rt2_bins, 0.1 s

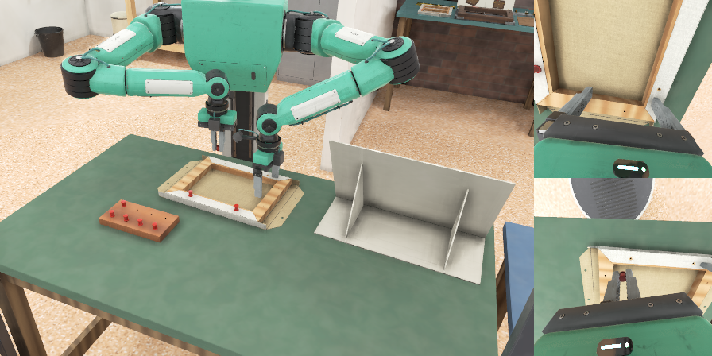R 361 -4 87, 0 0 -100, 5 100 0, 12. L 462 166 35, 1 0 -100, -95 30 -1, 110. Base. Camera 1605 290 784, -84 -9 -54, -13 99 3

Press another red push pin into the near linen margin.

0 126 133 122 128 128 128 255 128 128 128 128 128 128 0 128 128 128
